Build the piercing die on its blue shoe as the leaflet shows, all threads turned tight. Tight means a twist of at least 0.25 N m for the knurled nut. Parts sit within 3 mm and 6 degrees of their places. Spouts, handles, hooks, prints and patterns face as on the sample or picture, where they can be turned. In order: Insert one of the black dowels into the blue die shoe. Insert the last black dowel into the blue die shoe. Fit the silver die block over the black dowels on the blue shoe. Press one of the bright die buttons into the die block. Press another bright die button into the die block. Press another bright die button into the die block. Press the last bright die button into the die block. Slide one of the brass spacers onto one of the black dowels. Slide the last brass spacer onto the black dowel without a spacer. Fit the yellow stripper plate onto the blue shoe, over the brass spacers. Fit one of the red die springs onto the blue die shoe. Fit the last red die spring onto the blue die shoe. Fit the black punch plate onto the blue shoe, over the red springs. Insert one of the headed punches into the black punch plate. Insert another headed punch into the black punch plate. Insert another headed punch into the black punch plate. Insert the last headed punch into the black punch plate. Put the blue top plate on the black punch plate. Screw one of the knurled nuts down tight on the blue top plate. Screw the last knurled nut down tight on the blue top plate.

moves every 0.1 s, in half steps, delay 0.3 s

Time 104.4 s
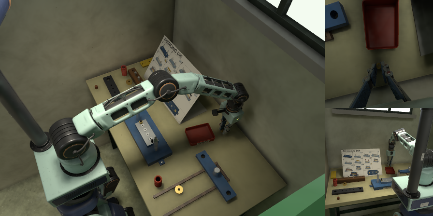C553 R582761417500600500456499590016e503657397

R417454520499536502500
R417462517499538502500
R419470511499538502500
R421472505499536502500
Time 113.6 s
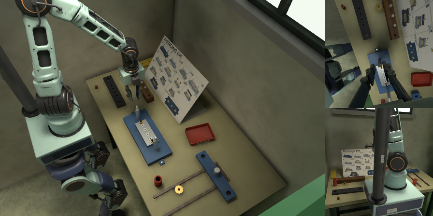C553 R471724439500600499589500546026e410593422

hold
hold
hold
hold
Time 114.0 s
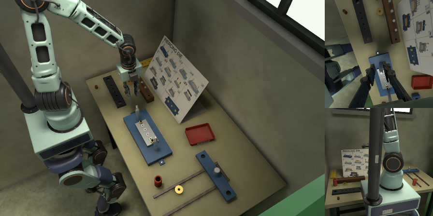C553 R470724442500600499589500546026e409593426

hold
R496502512500496500534
R492502526500490500500
R488504545500482500500
R485506560500476500500
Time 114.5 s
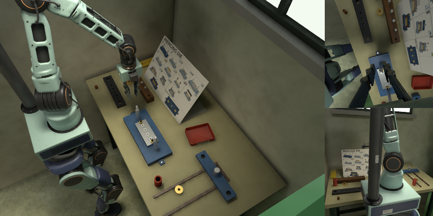C553 R470724442500600499589500546026e409593426

R483506576500470500500
R481508589500466500500
R485508594502464501500
R490508598502462501500
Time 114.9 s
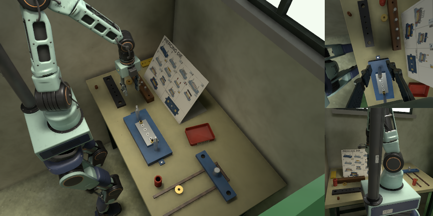C553 R467725453500600499581501559060e407595432

R496508593503462500500
R499508592503462500500
R504508588502464501500
R508508589502464501500
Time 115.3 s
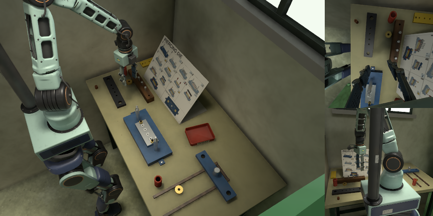C553 R463727474500600498561501579060e407600443

R512508587503464500500e511534550
R517508588503462500500
R521510588503462500500
R526510584502464501500
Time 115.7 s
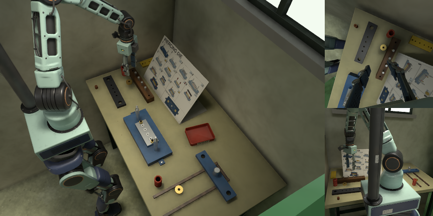C553 R464729494500600499536501593060e409607454

R531508585502462501500
R537508587501462498500
R540512582501464498500
R544516583503464500500
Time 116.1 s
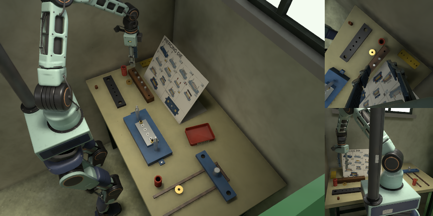C553 R469731513499600499508501600060e415617465

R550526582503464500500
R552538578503464500500
R551556570503466500500
R546572559503472500500
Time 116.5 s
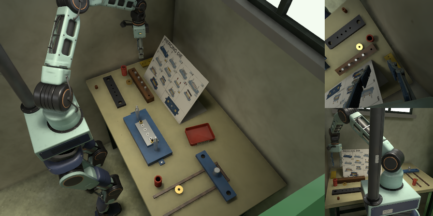C553 R478734532500600499479501598060e425632474

R533572540503482500500
R518564523503490500500
R509550511
R504536505
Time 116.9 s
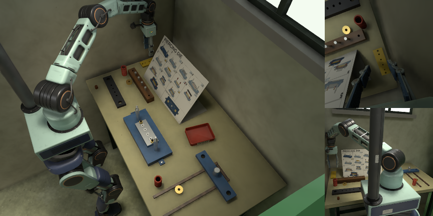C553 R488748546499600499457501590060e438655481

R500522503501500498500
R500514500
R500508500
R500504500
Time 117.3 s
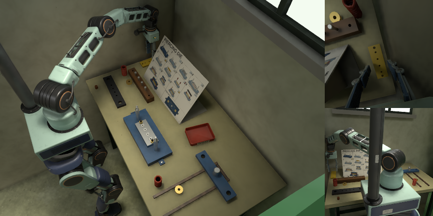C553 R490758548499600499454500589060e440662482

R500502500
hold
hold
hold
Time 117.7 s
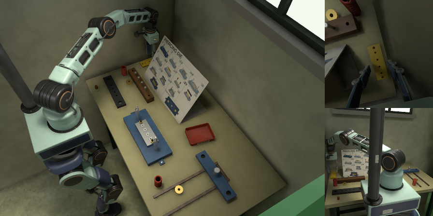C553 R490759548500600499454500589060e440662482

R500510500
R500522497
R500528497
R500526500
R500522500
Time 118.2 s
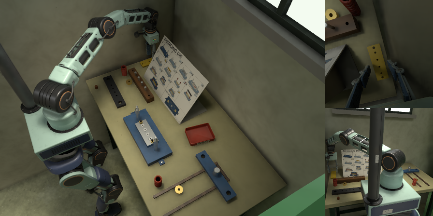C553 R490761548500600499454500589060e440663482

R500514500
R501508498
hold
R500502500
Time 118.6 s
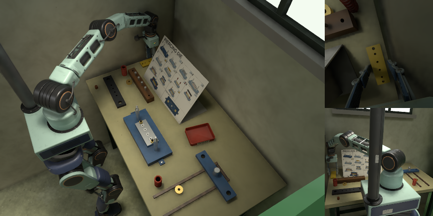C553 R490766548500600499454500589060e440666482

R500502500500498500460
R500500500500498500460
R500500500500500500460
R500500500500502500460
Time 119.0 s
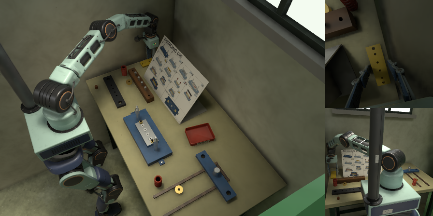C553 R490767548500600499454500589060e441666482

R500500500500500500490
R500500500500500500490
R500500500500500500490
hold
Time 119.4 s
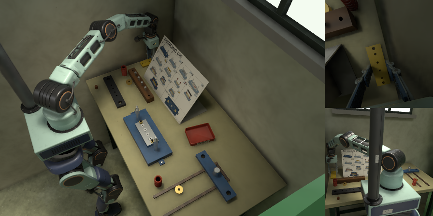C553 R490767548500600499454500589047e441666482

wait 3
R500486500
R498470499
R498444499
R496426495e483450496
R489408485e471428492
